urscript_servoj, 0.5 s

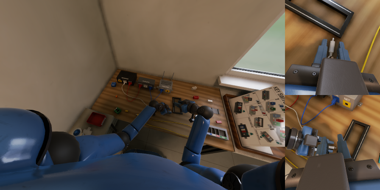R joints 15 -2 124 35 -86 -41, 520 -201 157, 61 43 -67, 57 -82 0, 25. L joints -31 15 79 30 -60 -46, 517 -165 20, 24 -66 -71, -94 -35 0, 27. Torso joints 672. Base. Camera 103 11 789, 58 9 -81, 15 -99 0
servoj([0.2569, -0.0370, 2.1563, 0.6048, -1.5089, -0.7078]) # right
rq_move(188) # right
servoj([-0.5481, 0.2585, 1.3774, 0.5321, -1.0409, -0.8013]) # left
rq_move(183) # left
set_torso([0.672])
set_base([0.000, 0.000, 0.0000])

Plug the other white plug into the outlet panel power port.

servoj([-0.5482, 0.2592, 1.3784, 0.5316, -1.0420, -0.8003]) # left
rq_move(255) # left
set_base([0.000, 0.000, 0.0001])
